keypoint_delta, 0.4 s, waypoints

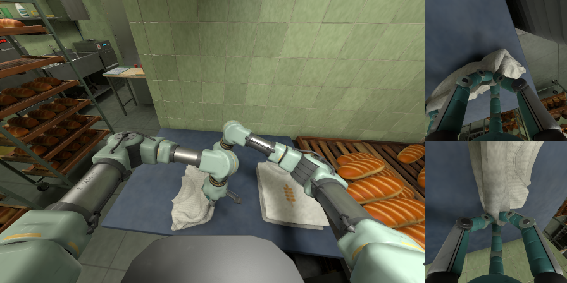R 18 564 470, -27 95 18, -76 -32 56, 4, tips 0 -10 146, 11 6 147, -6 4 148. L -3 563 266, -13 99 1, -10 0 -99, 4, tips 0 1 147, 11 -9 147, -12 -9 146. Base. Head 0 42. Camera 741, 0 67 74, 100 0 0

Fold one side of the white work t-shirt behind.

R533537498535513475477493517t500530478i464480467m539477460 L534539496500501463507501537t500469475i463523466m535522468 B500500500
